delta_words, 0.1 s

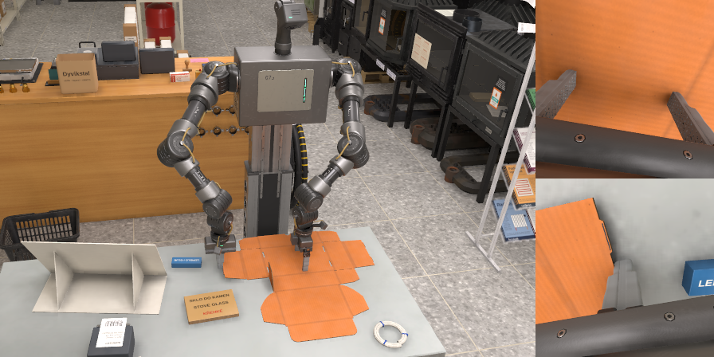R -126 1327 1543, -1 100 0, -98 -1 -19, 0. L 180 1327 1597, 0 100 0, 20 0 -98, 110. Base. Camera 2162, 2 52 85, 100 -4 0

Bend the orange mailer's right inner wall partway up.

R right 10 up 19 away 1 tipaway 1 tipright 4 L right 1 down 11 tipaway 0 open 1 B500500500
